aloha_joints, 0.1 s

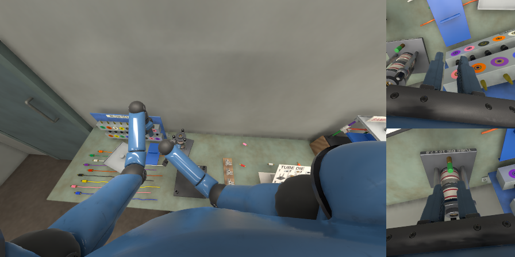R joints -40 12 94 -22 -93 56, 502 25 157, 41 -15 -90, 34 94 0, 25. L joints -4 31 81 0 -112 -42, 607 175 219, 0 0 -100, 72 69 0, 27. Torso joints 785. Base. Camera 103 -14 901, 58 -11 -81, -19 -98 0
[-0.077, 0.546, 1.409, -0.002, -1.953, -0.729, 0.28, -0.693, 0.215, 1.649, -0.386, -1.617, 0.978, 0.26, 0.785, 0.000, 0.000, 0.000]

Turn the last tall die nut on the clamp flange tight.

done
